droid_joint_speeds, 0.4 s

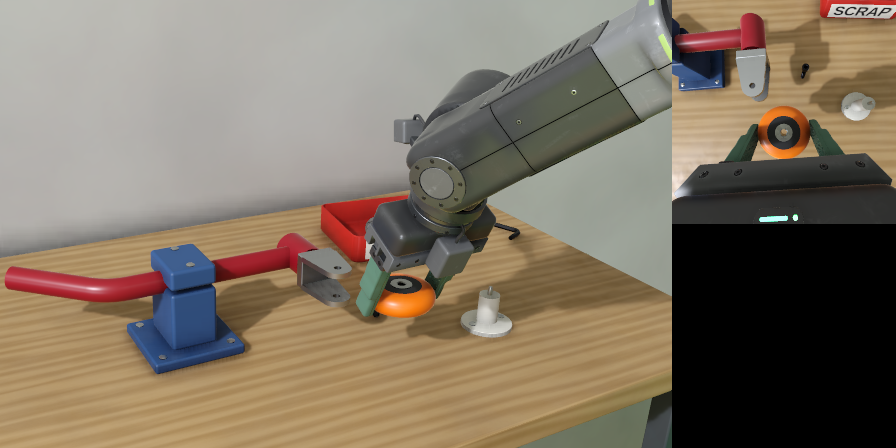R joints -25 9 118 -18 31 35, 441 70 90, 43 2 -90, 7 -100 1, 71. Torso joints 380. Base. Camera -215 488 476, 82 -43 -37, -45 -89 4

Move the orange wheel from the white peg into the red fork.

[-0.20, 0.11, -0.03, -0.17, -0.01, 0.34, 0.45, 0.000, 0.000, 0.000, 0.000]
